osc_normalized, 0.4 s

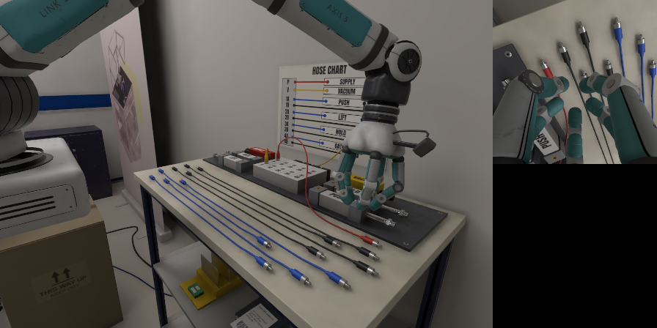R 589 -325 104, -21 -1 -98, -30 95 6, 31, tips 0 -25 147, 22 -7 147, 13 18 147, -13 18 147, -21 -7 147. Base. Camera 130 -552 324, 59 75 -30, 79 -62 -1

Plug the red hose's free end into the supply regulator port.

[0.057, 0.017, -0.008, -0.049, -0.072, -0.069, 0.73, 0.000, 0.024, -0.010, -0.029, 0.008, -0.012, -0.012, -0.025, -0.012, 0.013, -0.024, -0.012, 0.028, 0.009, -0.012, 0.000, 0.000, 0.000]
